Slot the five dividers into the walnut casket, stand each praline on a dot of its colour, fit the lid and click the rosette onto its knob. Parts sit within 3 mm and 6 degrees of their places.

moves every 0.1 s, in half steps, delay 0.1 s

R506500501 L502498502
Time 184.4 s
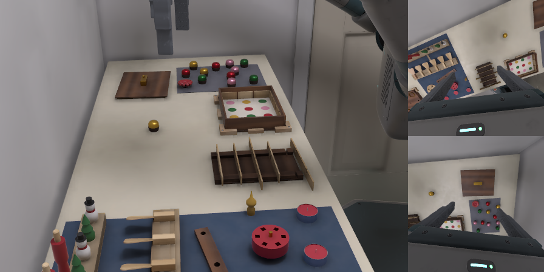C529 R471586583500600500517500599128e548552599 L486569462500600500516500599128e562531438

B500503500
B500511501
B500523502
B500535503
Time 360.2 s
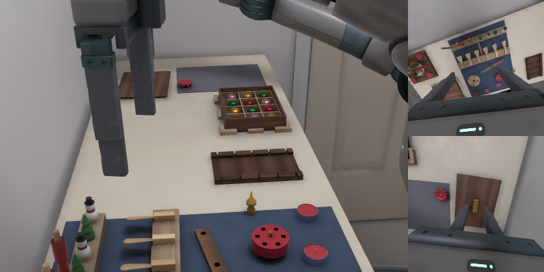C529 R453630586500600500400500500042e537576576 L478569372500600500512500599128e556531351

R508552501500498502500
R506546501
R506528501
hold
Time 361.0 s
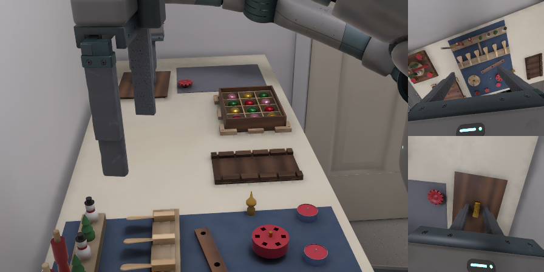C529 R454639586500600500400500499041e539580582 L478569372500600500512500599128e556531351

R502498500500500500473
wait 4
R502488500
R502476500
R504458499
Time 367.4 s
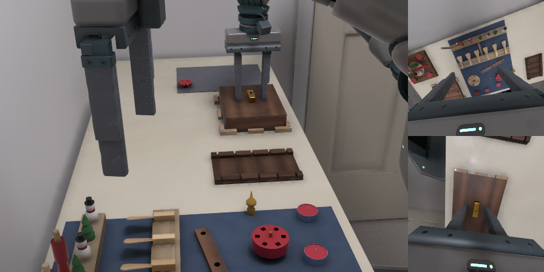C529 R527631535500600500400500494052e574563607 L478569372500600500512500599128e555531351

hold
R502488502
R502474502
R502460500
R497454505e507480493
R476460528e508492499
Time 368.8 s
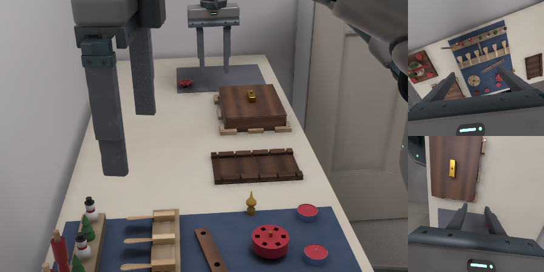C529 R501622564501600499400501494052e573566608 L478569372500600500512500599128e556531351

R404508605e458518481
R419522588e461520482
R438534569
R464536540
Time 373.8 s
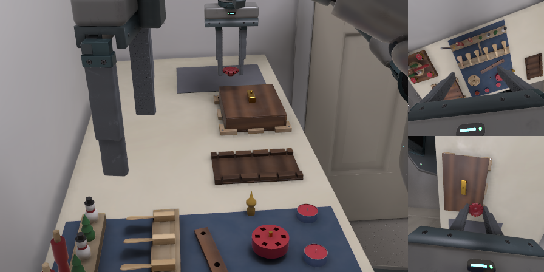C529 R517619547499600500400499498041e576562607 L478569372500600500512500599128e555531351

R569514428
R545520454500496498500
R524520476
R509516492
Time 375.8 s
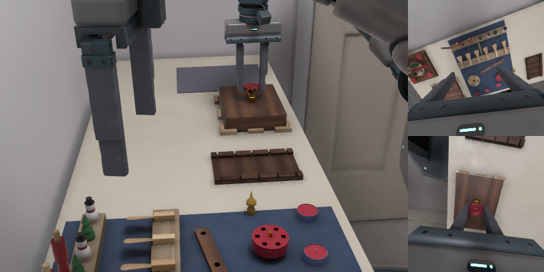C529 R527626535500600500400500494041e574561606 L478569372500600500512500599128e555531351

hold
hold
R502502500
R500506500
R500510500
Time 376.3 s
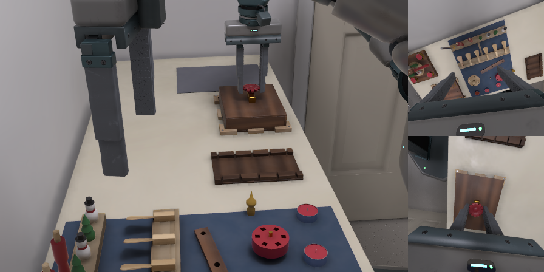C529 R527626535500600500400500494041e574561606 L478569372500600500512500599128e555531351

R500512502
R502514502
R500514500e498502498
hold
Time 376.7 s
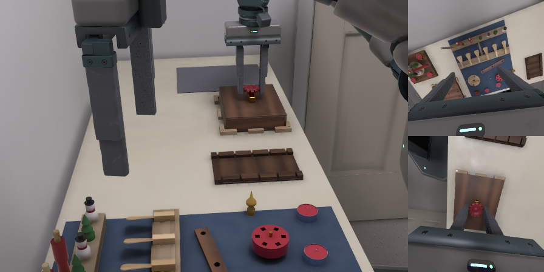C529 R527627535500600500400500494041e574561606 L478569372500600500512500599128e555531351

hold
R502510500
R502504500
R502502500
R502498500
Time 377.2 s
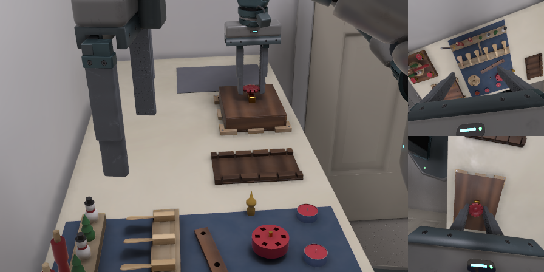C529 R527627535500600500400500494041e574561606 L478569372500600500512500599128e555531352

hold
hold
R500498500500500500517
hold
hold
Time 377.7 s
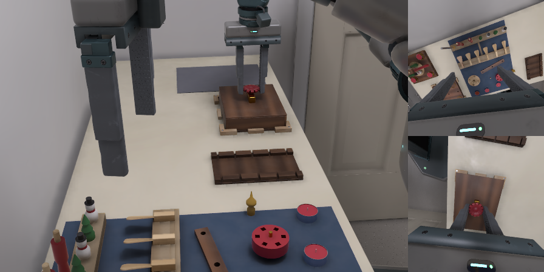C529 R527627535500600500400500494057e574561606 L478569372500600500512500599128e555531352

hold
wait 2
R502478500
R502456500
R502422500
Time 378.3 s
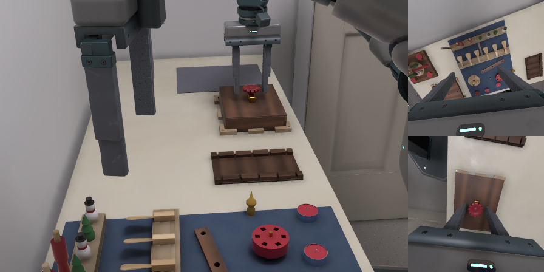C529 R527626535500600500400500494058e574561606 L478569372500600500512500599128e555531351

R504400499e514458484
R502388500e515452479
R502392500e515452477
R502410500
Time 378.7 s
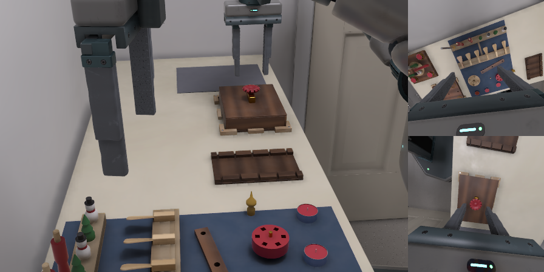C529 R527612535500600500400500494058e576555604 L478569372500600500512500599128e555531351

R502434500
R502462502
R502482502
hold
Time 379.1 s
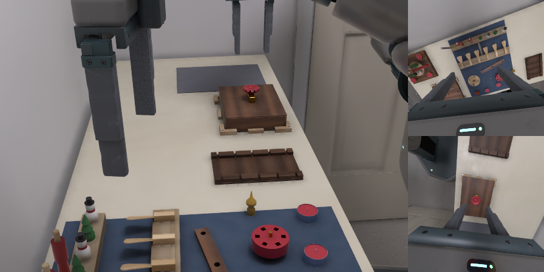C529 R527599535500600500400500494058e578549601 L478569372500600500512500599128e555531352

hold
hold
hold
hold
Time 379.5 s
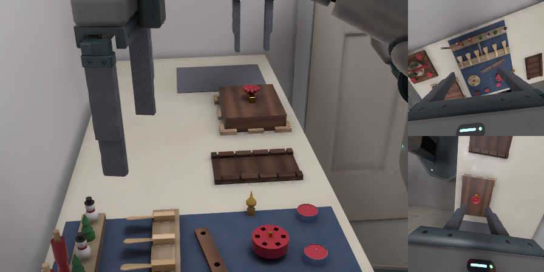C529 R527599535500600500400500494058e578549601 L478569372500600500512500599128e555531352

hold
hold
hold
hold
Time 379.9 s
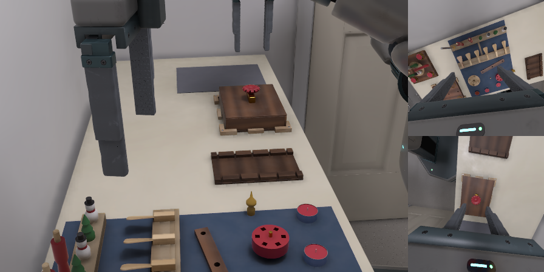C529 R527599535500600500400500494058e578549601 L478569372500600500512500599128e555531352

done
